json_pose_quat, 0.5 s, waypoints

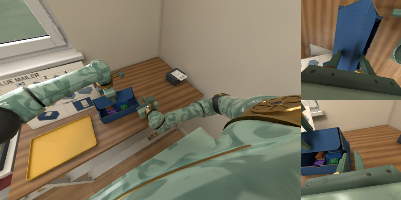R 458 -168 926, 95 -3 -31, 0 -100 9, 20. L 538 -26 959, 20 -1 -98, -98 2 -20, 55. Base. Camera 116 -37 1407, 52 -30 -80, -49 -87 0
{"right": {"position": [0.458, -0.168, 0.926], "rotation": [0.037, 0.808, 0.025, 0.588], "gripper": 0.020}, "left": {"position": [0.538, -0.026, 0.959], "rotation": [0.067, -0.695, 0.712, -0.072], "gripper": 0.055}, "base": [0.000, 0.000, 0.000]}

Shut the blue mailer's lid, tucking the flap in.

{"right": {"position": [0.504, -0.207, 0.963], "rotation": [0.078, 0.887, 0.238, 0.388]}, "left": {"position": [0.524, -0.025, 0.936], "rotation": [0.144, -0.685, 0.699, -0.144], "gripper": 0.052}}
